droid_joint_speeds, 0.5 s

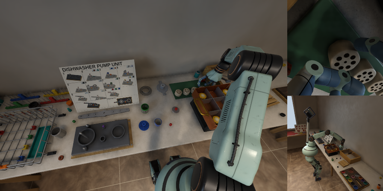R joints 37 54 61 12 69 -153, 480 -344 36, -8 20 -98, -33 92 22, 54, tips 0 28 102, 33 19 147, -33 19 147. Torso joints 275. Base. Head -10 55. Camera 44 197 674, 57 -10 -82, -17 -98 0

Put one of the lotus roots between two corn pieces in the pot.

[0.00, 0.01, 0.00, 0.00, 0.00, 0.00, 0.64, 0.000, 0.000, 0.000, -0.006, -0.004, 0.000, 0.005, -0.004, 0.000, 0.000, 0.000, 0.000, 0.000, 0.00, 0.00]
